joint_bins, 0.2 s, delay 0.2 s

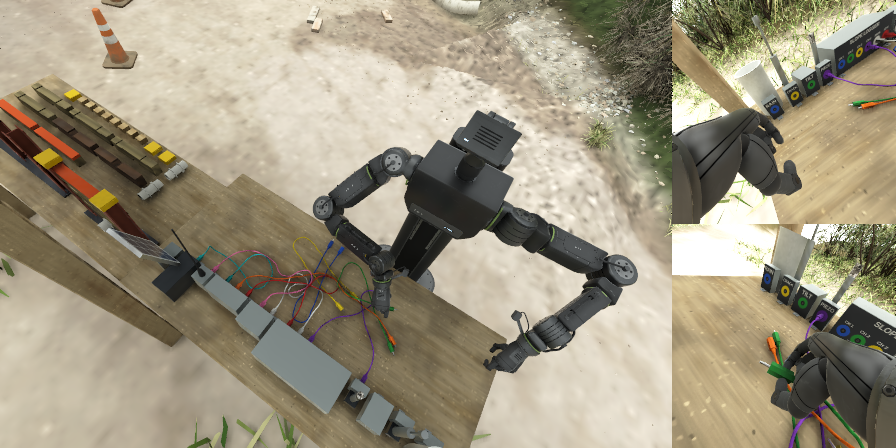R joints 38 32 -69 122 26 -66 65, 399 28 57, -13 32 -94, 93 36 0, 2, tips 14 28 90, 15 49 91, 5 38 53, -8 35 48, -18 34 43. L joints 107 105 -115 129 80 -47 26, 388 350 173, -2 -26 -96, -100 9 0, 15, tips 14 -20 90, 14 -59 91, 5 -36 62, -8 -34 55, -18 -33 50. Torso joints 751. Base. Camera 845 -17 1182, -48 -23 -85, -56 82 9

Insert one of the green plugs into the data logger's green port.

134 143 144 134 176 144 116 0 128 128 128 128 128 128 128 128 128 128 128 128 128 128 128 128 128 128 128 128 128 128 49 128 128 128 128 128 128 128 128 128 128 128 128 128 128 128 128 128 128 128
